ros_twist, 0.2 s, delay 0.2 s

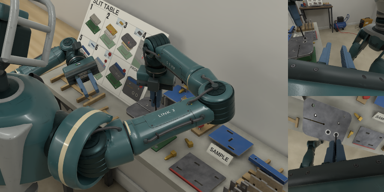R 458 -162 176, 1 0 -100, 27 -96 1, 4. L 410 55 166, -54 -81 -23, -78 58 -23, 26. Base. Camera -498 -694 1070, 67 40 -62, 52 -86 0

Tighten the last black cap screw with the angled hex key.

right_twist: {linear: {x: 0.000, y: 0.000, z: -0.005}, angular: {x: 0.02, y: 0.01, z: 0.02}}
right_gripper: {position: 0.000}
left_twist: {linear: {x: 0.000, y: 0.000, z: 0.000}, angular: {x: 0.00, y: 0.00, z: 0.00}}
left_gripper: {position: 0.026}
cmd_vel: {linear: {x: 0.000, y: 0.000}, angular: {z: 0.00}}
